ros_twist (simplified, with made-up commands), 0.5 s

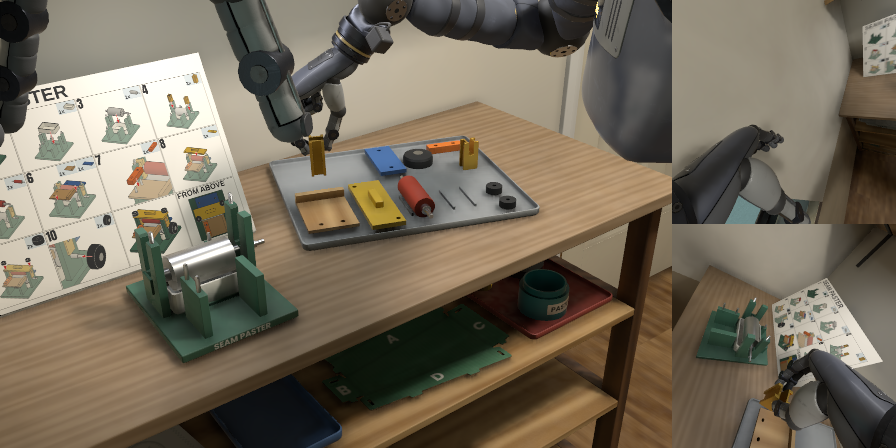R 450 -283 182, 0 -1 -100, 98 18 0, 14, tips 15 32 124, 23 61 126, 6 62 125, -10 43 56, -21 41 51. L 397 464 514, 0 0 -100, -100 0 0, 96, tips 15 12 123, 21 -106 124, 4 -106 125, -13 -107 122, -28 -104 102. Base. Camera 282 738 619, 12 -87 -48, -99 -12 -4

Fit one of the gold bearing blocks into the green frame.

right_twist: {linear: {x: 0.128, y: 0.128, z: 0.058}, angular: {x: 0.00, y: 0.00, z: 0.70}}
right_gripper: {position: 0.000}
right_thumb: {thumb_x: 0.000, thumb_y: 0.000, thumb_z: 0.000}
right_index: {index_x: 0.000, index_y: 0.000, index_z: 0.000}
right_middle: {middle_x: 0.000, middle_y: 0.000, middle_z: 0.000}
right_ring: {ring_x: 0.000, ring_y: 0.000, ring_z: 0.000}
right_little: {little_x: 0.000, little_y: 0.000, little_z: 0.000}
left_twist: {linear: {x: 0.000, y: 0.000, z: 0.000}, angular: {x: 0.00, y: 0.00, z: 0.00}}
left_gripper: {position: 0.096}
left_thumb: {thumb_x: 0.000, thumb_y: 0.000, thumb_z: 0.000}
left_index: {index_x: 0.000, index_y: 0.000, index_z: 0.000}
left_middle: {middle_x: 0.000, middle_y: 0.000, middle_z: 0.000}
left_ring: {ring_x: 0.000, ring_y: 0.000, ring_z: 0.000}
left_little: {little_x: 0.000, little_y: 0.000, little_z: 0.000}
cmd_vel: {linear: {x: 0.000, y: 0.000}, angular: {z: 0.000}}
